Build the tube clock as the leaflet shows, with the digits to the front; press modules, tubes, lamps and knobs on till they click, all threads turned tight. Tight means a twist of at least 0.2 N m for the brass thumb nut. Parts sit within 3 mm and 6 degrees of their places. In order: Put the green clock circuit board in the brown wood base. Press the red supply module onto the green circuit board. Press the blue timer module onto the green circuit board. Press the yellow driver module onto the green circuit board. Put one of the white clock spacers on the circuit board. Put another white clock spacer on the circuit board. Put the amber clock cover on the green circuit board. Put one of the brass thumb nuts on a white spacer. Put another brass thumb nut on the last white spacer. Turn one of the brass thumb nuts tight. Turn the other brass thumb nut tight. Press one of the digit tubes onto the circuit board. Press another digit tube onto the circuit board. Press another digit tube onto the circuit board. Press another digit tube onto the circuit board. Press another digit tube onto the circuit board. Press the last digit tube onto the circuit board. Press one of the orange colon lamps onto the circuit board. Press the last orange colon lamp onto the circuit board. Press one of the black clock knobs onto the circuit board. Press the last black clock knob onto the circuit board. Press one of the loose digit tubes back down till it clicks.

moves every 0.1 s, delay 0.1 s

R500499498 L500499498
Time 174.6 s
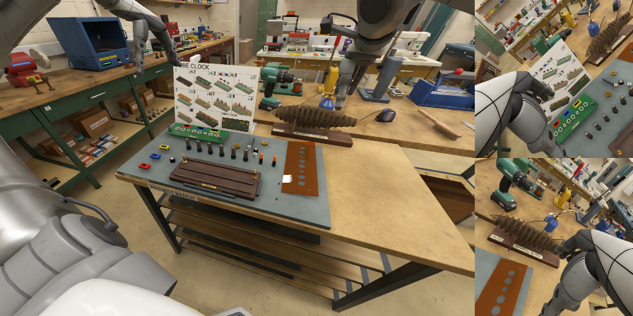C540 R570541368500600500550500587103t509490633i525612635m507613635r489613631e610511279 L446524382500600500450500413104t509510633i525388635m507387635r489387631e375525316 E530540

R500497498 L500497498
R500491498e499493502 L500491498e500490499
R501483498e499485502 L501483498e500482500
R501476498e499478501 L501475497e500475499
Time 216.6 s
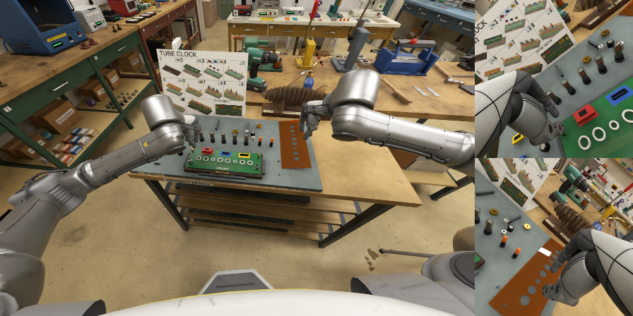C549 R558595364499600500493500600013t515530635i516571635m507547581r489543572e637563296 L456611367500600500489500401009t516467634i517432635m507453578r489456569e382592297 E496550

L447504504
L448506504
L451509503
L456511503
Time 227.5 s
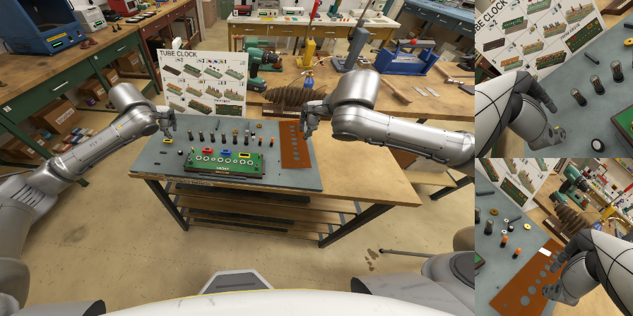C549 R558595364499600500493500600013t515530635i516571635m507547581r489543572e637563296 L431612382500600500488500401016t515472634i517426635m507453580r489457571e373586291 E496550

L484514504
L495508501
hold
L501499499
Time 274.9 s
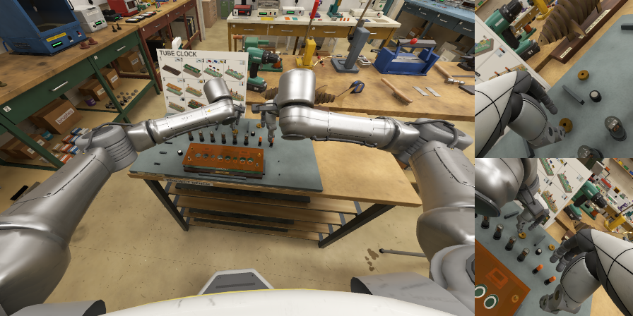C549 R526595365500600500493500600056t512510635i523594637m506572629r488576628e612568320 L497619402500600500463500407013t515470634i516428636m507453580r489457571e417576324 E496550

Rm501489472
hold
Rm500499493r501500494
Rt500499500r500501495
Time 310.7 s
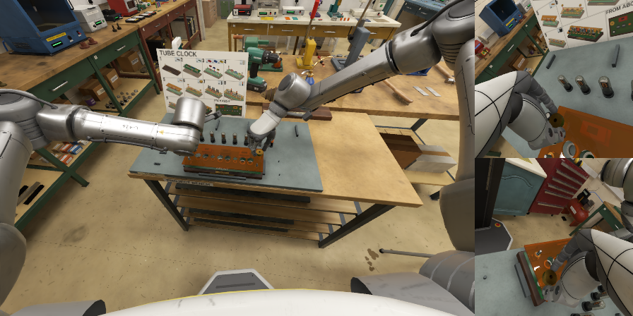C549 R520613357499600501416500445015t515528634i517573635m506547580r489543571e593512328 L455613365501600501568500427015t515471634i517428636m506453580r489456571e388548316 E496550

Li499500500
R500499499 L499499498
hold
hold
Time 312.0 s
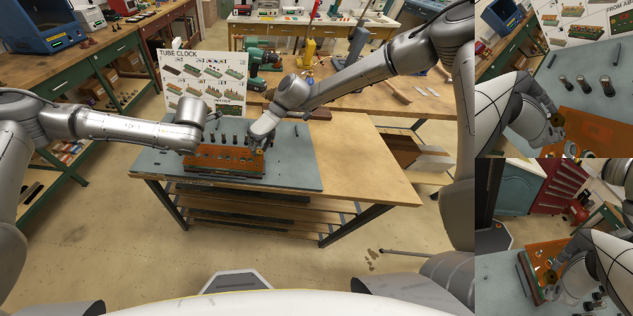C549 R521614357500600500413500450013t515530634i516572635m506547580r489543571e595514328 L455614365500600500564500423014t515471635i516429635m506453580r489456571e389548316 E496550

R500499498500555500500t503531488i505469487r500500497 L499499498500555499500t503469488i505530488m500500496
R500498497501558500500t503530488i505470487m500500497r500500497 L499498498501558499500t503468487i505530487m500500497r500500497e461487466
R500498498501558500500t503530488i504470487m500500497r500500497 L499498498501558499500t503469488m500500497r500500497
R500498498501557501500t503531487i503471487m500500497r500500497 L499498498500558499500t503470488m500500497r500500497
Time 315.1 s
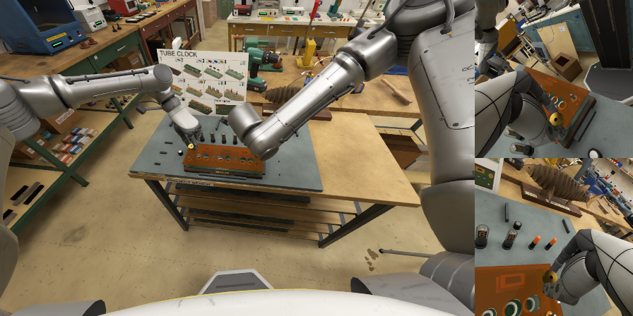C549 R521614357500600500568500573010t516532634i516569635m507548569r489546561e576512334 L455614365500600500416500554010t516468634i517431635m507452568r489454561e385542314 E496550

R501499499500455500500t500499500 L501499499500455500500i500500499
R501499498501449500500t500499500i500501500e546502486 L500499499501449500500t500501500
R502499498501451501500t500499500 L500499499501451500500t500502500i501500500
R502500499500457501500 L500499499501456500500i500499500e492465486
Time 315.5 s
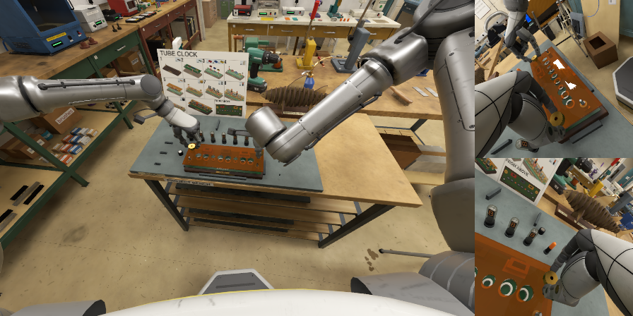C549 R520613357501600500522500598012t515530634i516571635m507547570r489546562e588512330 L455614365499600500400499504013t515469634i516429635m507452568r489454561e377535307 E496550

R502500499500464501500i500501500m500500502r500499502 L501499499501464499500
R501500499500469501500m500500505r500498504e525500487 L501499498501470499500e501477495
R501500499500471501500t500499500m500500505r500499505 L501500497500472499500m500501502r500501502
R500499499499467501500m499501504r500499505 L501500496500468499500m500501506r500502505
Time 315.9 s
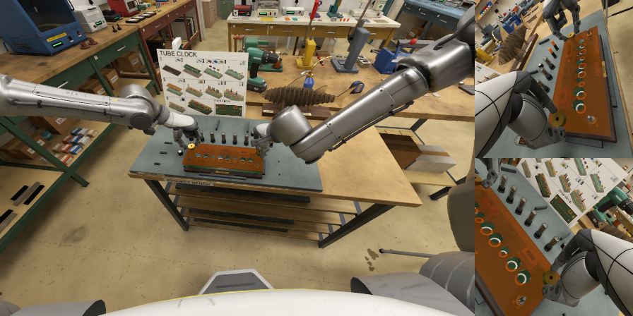C549 R520613357501600501468500595014t515530634i516572635m507547572r489545564e601513324 L454614366499600499412499452015t515471634i516428635m507452568r489454561e374523302 E496550

R500499500499460500500m499501504r500499504 L501500497501460500500m500502508r500501506
R500499500500454501500m500500502r500499503 L500499499502453500500m500500507r500501506
R501499500500449501500m500500502 L500499500502448500500r500501505e507532511
R502500499499445501500m500500502r500500501 L501500500501444500500m500500502r500501504
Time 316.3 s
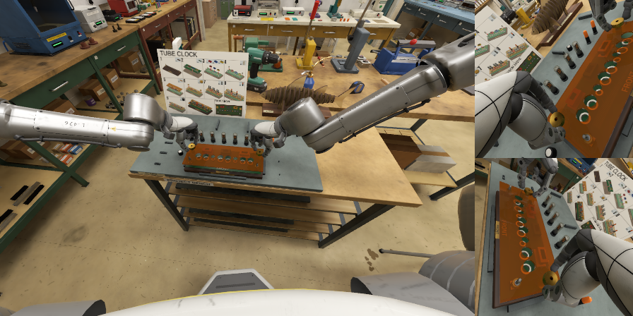C549 R520613357501600500424500565015t515529634i516573635m507548577r489543570e608510320 L455614365499600499449499414014t515471634i516427635m507454576r489455567e370535300 E496550

R501498500499443501500r500500501e463483514 L501500500501443500500m499500502e530516531
R500498500499442501500m500500502e466500519 L500499499501442501500m499500502
R500499499499442500500e474520522 L501499499500442502500m500500502
R502500499499448499500e482531521 L502499498499448502500
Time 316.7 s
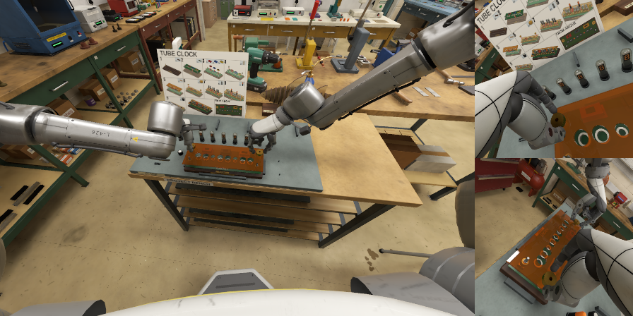C549 R520613357499600501400499490015t515528634i516573635m507547579r489543571e597505324 L455613365502600500527500404014t515471634i517427635m507453578r489456571e379542310 E496550

R503500500499468499500 L502499498500468502500
R501500499499488499500 L500499498500488502500
L499499497
hold
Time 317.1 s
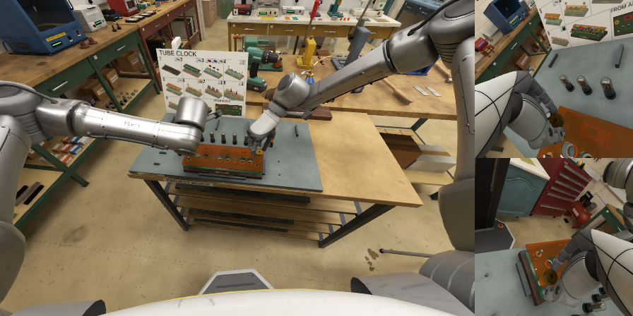C549 R520613357499600500417500444015t515528634i516573635m507547580r489543571e592512328 L455614365501600501569500428015t515471634i517427635m507454579r489456571e389545317 E496550

hold
hold
hold
R500500499 L501499499
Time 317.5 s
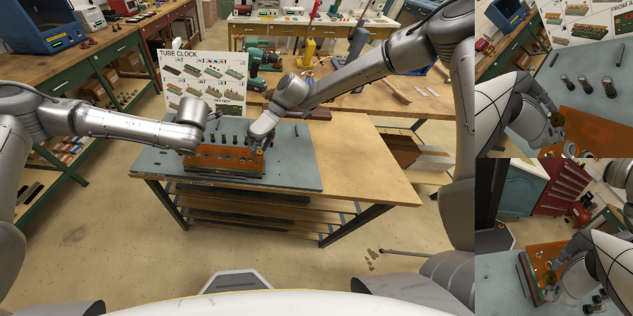C549 R520613357500600500417500445015t515528634i516573635m507547580r489543571e592512329 L455613365500600500569500428015t515471634i517427635m507454579r489456571e390545318 E496550

hold
L500499498
hold
Li500499500
R500500499500502500500t501504500i500496500e503506501 L500499499500502500500t501497500i500502500
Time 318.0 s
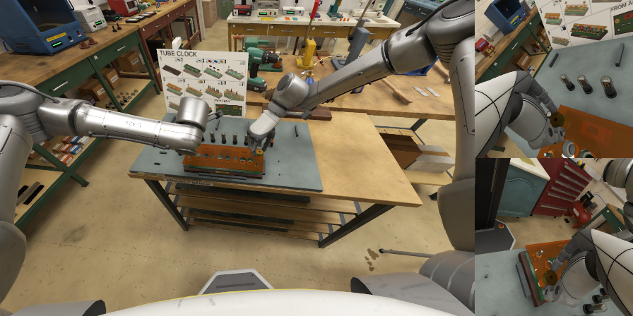C549 R520613357500600500417500445015t515528634i516573635m507547580r489543571e592512329 L455613365500600500569500428015t515471634i517427635m507454579r489456571e390545318 E496550

R500500499500506500500t500505499i500495499e507508500 L500500499500506500500i500503500
R500500499500520500500t501516496i502485496m500500498r500500497e522509493 L500500499500520500500
R500500499500540500500t499500500i500499500m500500501r500501500e532505486 L500500499500539500500t500498500
R500499498501553500500t501511497i502487497m500500499r500500499 L499499498500553500500t501486496i502512496m500499498r500500498
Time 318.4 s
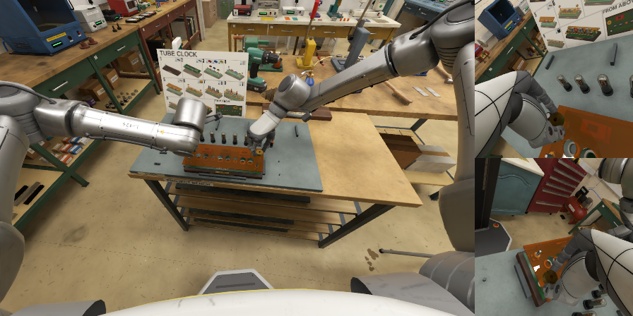C549 R520614357500600500411500455009t516533634i517569635m507547579r489543571e596514327 L455614365500600500560500420012t515469634i517429635m507454580r489456571e388544316 E496550

R500498498501557500500t502524492i504476491m500500497r500500497 L499499498500557499500t503474491i504524491m500500497r500500497
R499499499500558501500t503531487i505468486r500500497 L498500498500558499500t503469487i505529488m500500496r500500497e464489467
R499499499500557501500t503529489i505472488m500500497r500500497 L498499499500558499500t503471488i504528488m500500497r500500497
R500499499501554500500t503528490i503475490m500500497r500500497e483482501 L498499499500555499500t503470488i505529488m500500497r500500497e485474483
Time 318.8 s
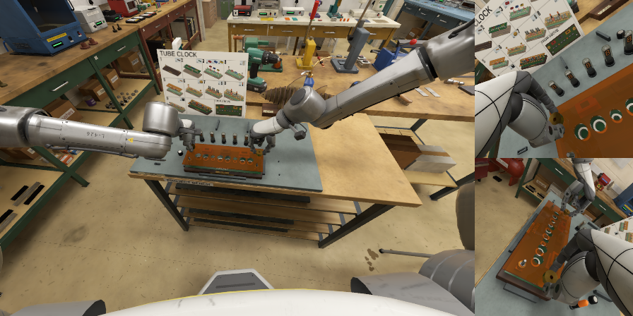C549 R520614358500600500405500531008t516533634i518567635m507547576r489544568e604508321 L456614365499600499487499401007t516466633i516432634m507453576r489456568e373540304 E496550

R500499499501548500500t502525492i504478492m500500497e487496505 L499499499500549498500t503470488m500500497r500500497
R501499498501543499500t502519494i503485495m500500497r500501497e493510509 L500499499499544498500t503470488m500500497r500499497
R501499498501538499500t501513496i501491497m500500497r500501497e495517511 L500499500500537499500t503470487m500500497r500499497e522456512
R501500498500532499500t501510497i500494498m500500497r500501497e494520512 L500499501501530500500t504470488m500500497r500499497e519475512
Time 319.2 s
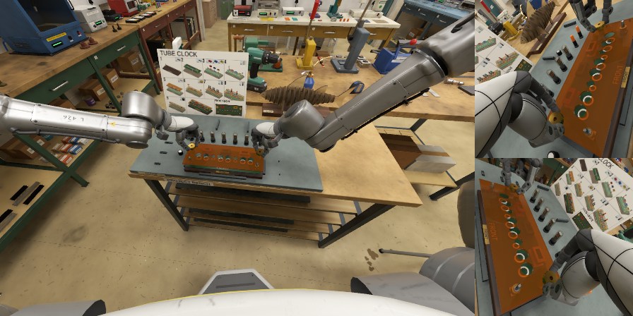C549 R521614358499600500448500585009t515532634i517566635m507548573r489544564e600505322 L455614365499600499425499434007t516466633i521432635m507453572r489456564e372527301 E496550

R500499498500529499500t501507499i500495499m500500497r500501498 L500499500500528500500t504471488i501527488m500500497e508505509
R499499499500529499500t501507498i501493498m500501498r500501499 L501499499499529500500t504472489i500526489m500499498r500499498e499532508
R499499500501537499500t501510497i502488496 L499499500499538500500t504474490i504523491m500499498e500547511
R499500499500548499500t501508498i501490497m500501499r500501499 L499499500500549500500t503478492i503519493m500499499r500499499
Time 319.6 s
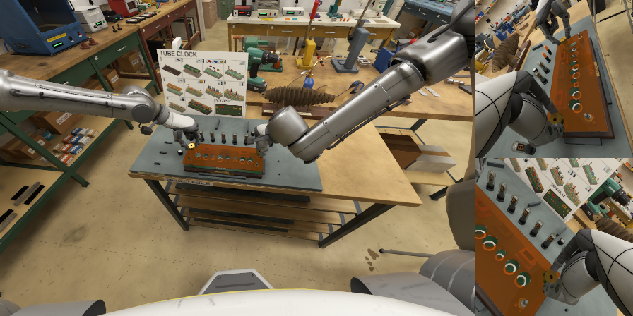C549 R520614358499600500489500599009t516533634i517569636m507548569r489546561e595509327 L455614365500600500404500471007t516466634i517432634m507453569r489455561e374525304 E496550

R500500499500555499500t501511497i501490497 L501499499499556500500t503482494i500518494
R500499499500556499500t502518495i502485495e448501515 L501498499499557500500r500499500e537527532
R500499498500539499500t502522493i503480493 L502498500499540500500t503483494i503517494
R499499498500518499500t502522493 L502498500499518500500t503485495i503515495
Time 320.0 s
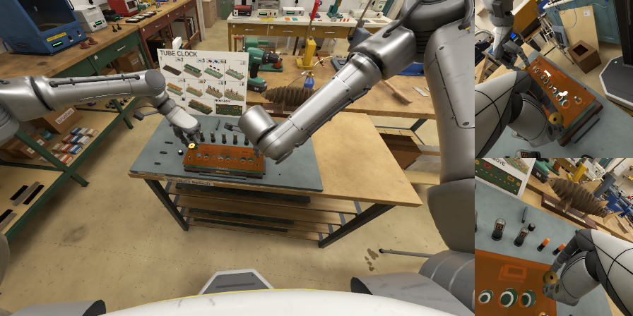C549 R521614358499600500558501582010t516532634i517568635m507549568r489546560e578510333 L455614365500600501409500542008t516466633i516431635m507452568r489454560e383540312 E496550

Rt502521493i503481493 Li502515495
Rt502518494i503482494 L501498499500501501500t503480493i502519493
R500499499t502516495i503483495 Lt504474490i504524490
Rt502515496i503484495 L501499499500500500500t504474490
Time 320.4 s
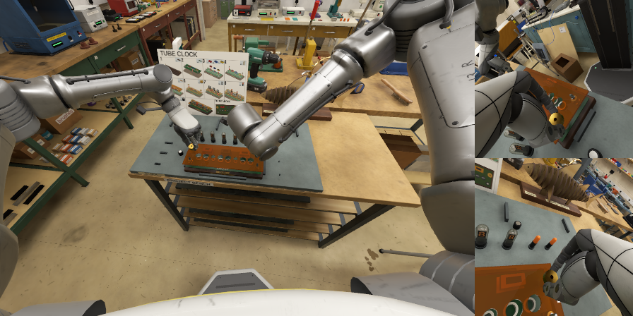C549 R521614357500600500570500571009t516534634i516568635m507549568r489546560e573510334 L455614365501600500417501556008t516466633i517432635m507452568r489453560e386542315 E496550

Rt501515496 Lt504474490
Rt501515495 Lt504474490
Rt501515495
Rt501515495 L501499499500500500500
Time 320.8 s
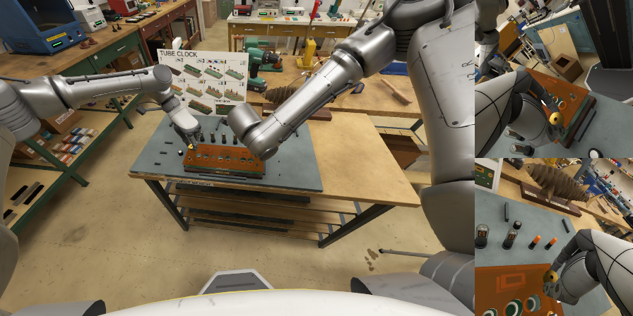C549 R521614357500600500570500572009t516534634i517569635m507549568r489546560e573510334 L455614365502600500417502556008t516466633i520432635m507452568r489453560e386542315 E496550

Rt501515495
Rt501515495
Rt501515496
Rt501515496
R500499499500498500500t501508498i501491498 L501499498500498501500t503485495i500514495
R500498499500494500500t500501500i500499500 L501498498500495502500t500499500i500501500
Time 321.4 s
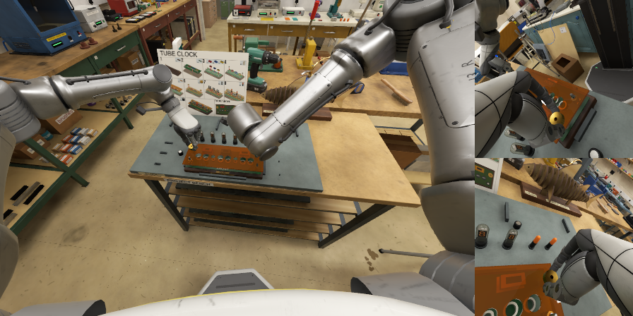C549 R521614357500600500570500572009t516534634i517569635m507549568r489546560e573510334 L455614365502600500417502555008t516466633i520432635m507452568r489453560e386542315 E496550

R500498500500483500500t500499500i500501500 L501498498500484502500t500501500i500499500
R501499500500464500500e530501493 L500498499500465502500e478488485
R501499499500452501500t500499499 L500498498500451501500i500499500
R502499498500450501500i500501500e548503486 L500498498500449500500t500499500e477474477
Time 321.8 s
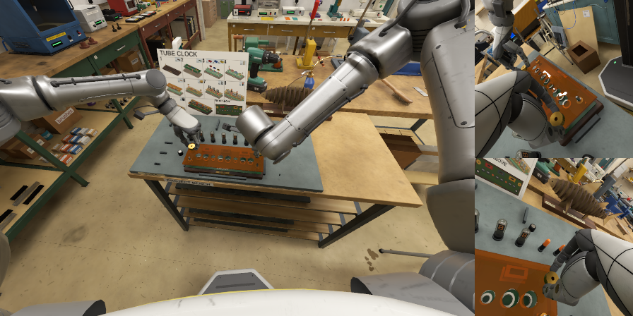C549 R520614357501600499541500591012t515531634i517570636m507549568r489546560e578509332 L455614365499600500403499524012t515469634i520430635m507452568r489453560e381539311 E496550

R503499498501453501500t500499500i500502500 L500499499501453500500
R503500499500460501500e539504485 L500499500501460500500i500502500e496464489
R502501499500466501500i500501500 L500499499501467499500i500502499
R501500499500470501500m500499505r500498505 L500499498501471499500e500483495
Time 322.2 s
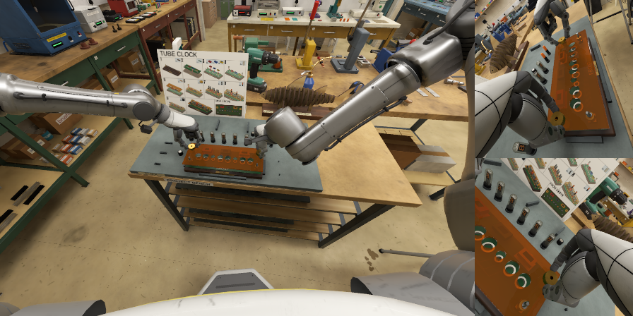C549 R520614357501600500480500598014t515530634i517572636m507549568r489546560e596511327 L455614366499600499407499463012t515469634i520430635m507452568r489453560e374527303 E496550

R501499499500471501500t500499500m500499506e526509488 L500500496500472500500t500499499
R501499499500466501500m499500506r500499506 L501500496500466500500
R500500499500459501500r500499505 L501500498501458500500
R500500500499452500500m500500502r500499504 L499500500502451500500t500496500i497501500m499501512r500503511
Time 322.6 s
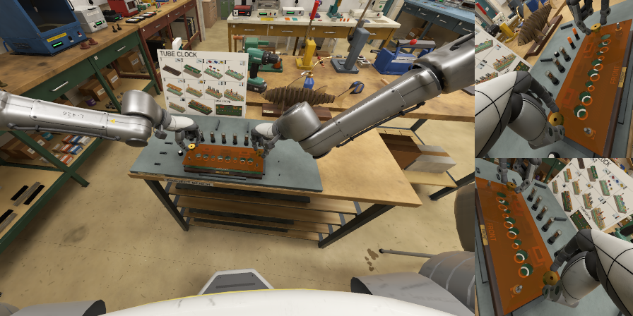C549 R520614357500600501438500579015t515529634i517572636m507548575r489544567e606512322 L455614365499600498433498426011t516468633i520429635m507452568r489453560e371527300 E496550

R500499500499447501500i499500500m500500502r500499503 L499499501502446500500t501487497i498511497m499501509r500503508e510531514
R500498500500444501500m500500502r500500502 L500499500501443500500t502477492i501521492m500500503r500501503
R501498500500442501500m500500502e465490515 L500500500501442501500t502479493i502518494m500500497r500500497e533516532
R500498500499442500500m500500502e469507520 L500499500500442501500t500487496i501511497m500500497
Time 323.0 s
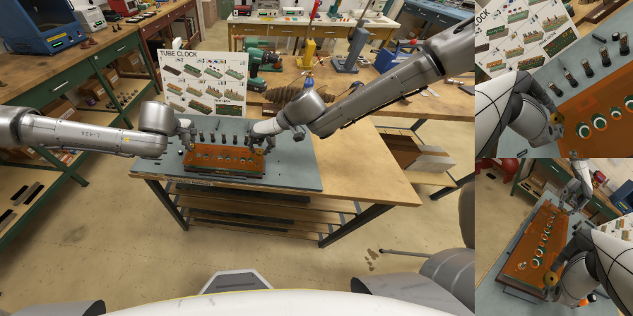C549 R520614357500600501401500515016t515528634i516573636m507548577r489544571e603506321 L455614365501600499503499400008t516466633i518431634m507453575r489456567e373540305 E496550

R501500499499442499500m500500502e477527523 L500499500500442502500t499492498i500506499m500500497r500499497
R502501499499453499500e484531520 L500499499500453502500t499494498i500503499m500500497r500499497
R502500500499474499500t500501500m500499501 L500499499500474502500t499496499i500501500m500500497r500499497
R500499499m500499501 Lt499497499i500499500m500499498r500499498
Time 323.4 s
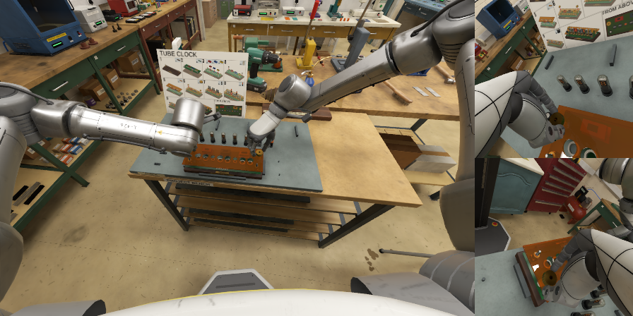C549 R520614357499600501416500446015t515528634i516573636m507548579r489544571e593512328 L455614365501600500567499426010t516467633i517430634m507453571r489455563e388545316 E496550

Lt499498499i500498500m500499500r500499500
Rm500500501 Lt499499500m500500502r500500502
Lt498499500m500501503r500501503
Rt500501500i500498500 Lt500495499i500504499m500501503r500501503
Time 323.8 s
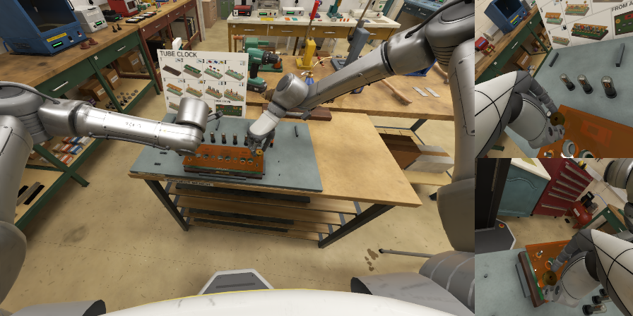C549 R520614357500600501417500444014t515529634i516573636m507547580r489544571e593513329 L455614365500600500569500428011t516468634i517428634m507452571r489454563e390545318 E496550

R500500499499504500500t500504500i500496500e502506501 L499500499500503501500t501490498i501508499m500500501r500500501
R500501499500509500500t500507499i501492498m500500499e510508498 L499500499500509500500t501486496i501511497m500499498r500499498
R500501499500526500500t502518495i503481494m500500497r500500497 L500500499500526500500t501484496i501512497
R500500499500544500500t503529489i505471488m500500496 L500500499500545500500t502481494i502514495m500500497r500499497
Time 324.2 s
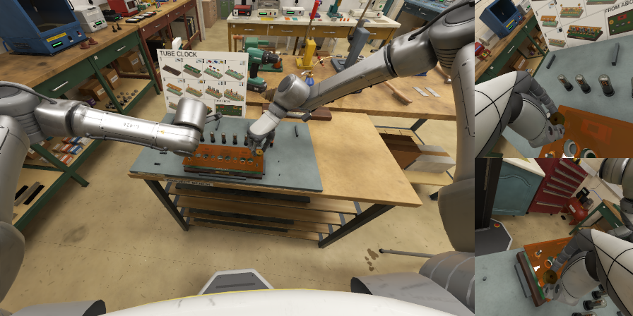C549 R520614357500600500412500452010t515532634i517569635m507547579r489544571e594514328 L455614365500600500562500422009t516467633i517431634m507452572r489454564e389545317 E496550

R500499498500555500500t503531487i505470487r500500497 L499500498500555500500t502478492i503517494m500499497r500499497e461491469
R500499497500558500500t503532487i505470487m500500497r500500497 L498500498500558499500t502475491i503520493
R500499497500558501500t503531487i504471487m500500497r500500497 L499500499500558499500t502473489i503523491e468486469
R499498497501557501500t503528489i503474489m500500497r500500497 L499500499500558499500t503470488i504526489
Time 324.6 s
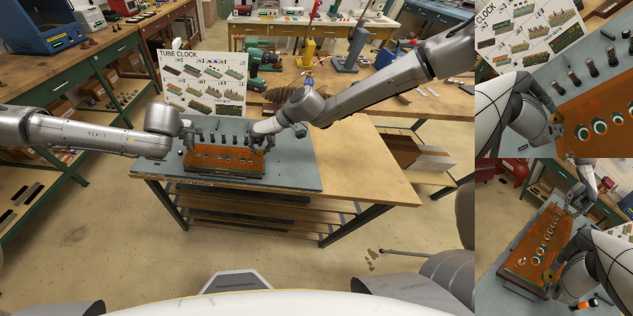C549 R520614358500600499404500527008t516533634i518567635m507547575r489544566e603509322 L455614365499600499491499400008t516466633i517431634m507451568r489453561e375541306 E496550

R499498497501552500500t502523492i502479492m500500497r500501497e489491503 L499500499500554499500t503470487e491473485
R498499497501547499500t502519494i500484494m500500497r500501497e492505508 L499500499500548498500t503470488
R499499498500542499500t502516495i499489496m500500497r500501497e496517510 L501500499499542498500t503471488
R500499498500535499500t502513497i501493498m500500497r500501498e496521511 L501499500500534499500t503471488i502527489
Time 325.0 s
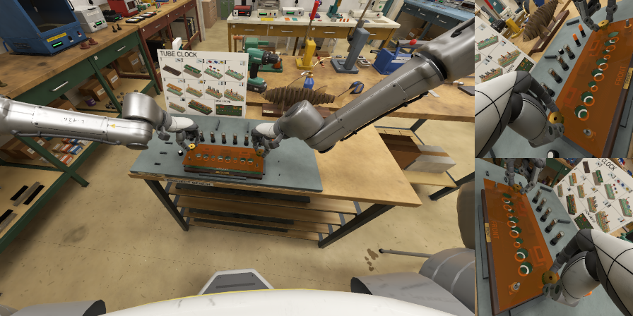C549 R521614358500600500445500584009t515531634i517566635m507547571r489545562e602506322 L455614365499600500427499432007t516465633i520431634m507451568r489453560e370530300 E496550

R500499498501528500500t502511498i501495499m500501498e494520511 L500499501501527500500t503471488e522472513
R499499498501526500500t502514496i501492498r500501499 L501499500500525500500t503471488e508503509
R498499498501526499500t502517495i501489497m500501499 L502499497499526500500t504470487e496531506
R498499499500533499500t502513496i501490497 L501500497499534500500t505470487i494525488
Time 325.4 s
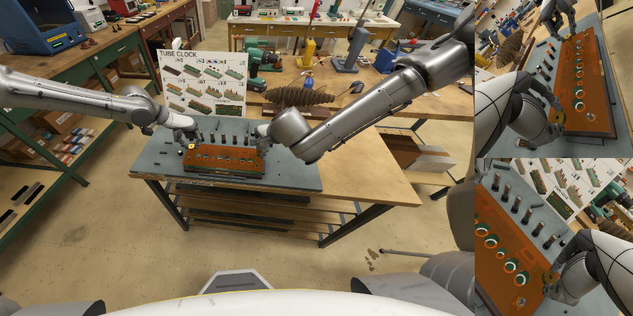C549 R521614357499600500483500599010t515531634i517567635m507548568r489546560e599513325 L454614366500600501406500465007t516465633i528434634m507451568r489453560e376519304 E496550

R498499499500543499500 L501500496499544500500
R499499500500551499500e450503519 L501499497499552500500
R499499500500556499500t502515496i502489496e447502517 L501499498499556500500
R499499499500545499500t502518495i502487496 L501499499499546500500
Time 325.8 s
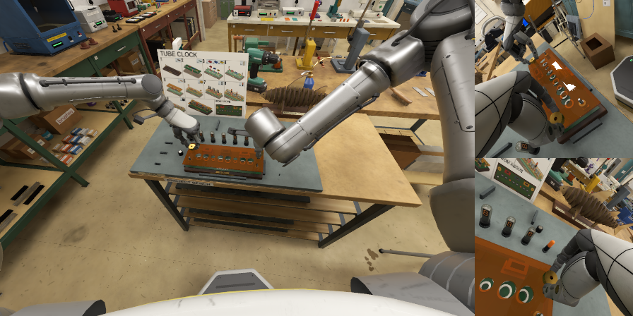C549 R521614357499600499544501590010t515532634i517567635m507548568r489546560e586513332 L455614365500600501404500527007t516465633i520431634m507451568r489453560e379535309 E496550

R499499498500524499500t503521494i503484495 L502499498499524501500
Rt503523492i504480493
Rt502522493i503480493 L501499498500501501500
R500499499t502518494i502482494 L501499498
